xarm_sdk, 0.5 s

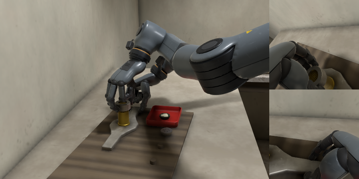R 686 48 824, -9 52 -85, 100 5 -8, 14, tips 18 24 124, 25 65 125, 6 45 63, -14 43 56. L 659 162 892, 1 0 -100, -28 -96 0, 42, tips 17 -17 124, 26 -75 125, 6 -77 125, -13 -40 67. Base. Camera 193 833 1230, 50 -80 -34, -85 -52 -4
right.set_servo_cartesian([686.5, 47.7, 824.0, -174.8, -31.7, 90.3])
right.set_gripper_position(123)
right.move_thumb(17.6, 24.5, 123.6)
right.move_index(25.1, 64.7, 124.6)
right.move_middle(5.6, 44.9, 62.9)
right.move_ring(-13.6, 43.2, 56.0)
left.set_servo_cartesian([659.3, 162.4, 891.6, -179.9, -0.4, -16.5])
left.set_gripper_position(376)
left.move_thumb(17.0, -17.1, 123.5)
left.move_index(26.1, -75.1, 124.8)
left.move_middle(5.6, -77.0, 125.1)
left.move_ring(-13.1, -40.3, 66.6)
base.move(0.0, 0.0, 0.0)

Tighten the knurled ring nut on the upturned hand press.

right.set_servo_cartesian([686.5, 48.0, 822.3, -174.8, -31.7, 90.3])
right.set_gripper_position(0)
right.move_thumb(21.3, 50.6, 115.6)
right.move_index(23.1, 38.7, 113.6)
right.move_middle(5.6, 45.0, 62.8)
right.move_ring(-13.5, 43.3, 55.9)
left.set_servo_cartesian([658.9, 162.5, 890.8, -179.6, 0.2, -49.3])
left.set_gripper_position(208)
left.move_thumb(17.9, -32.6, 120.6)
left.move_index(25.2, -67.2, 122.8)
left.move_middle(5.6, -68.4, 122.6)
left.move_ring(-13.1, -40.3, 63.6)
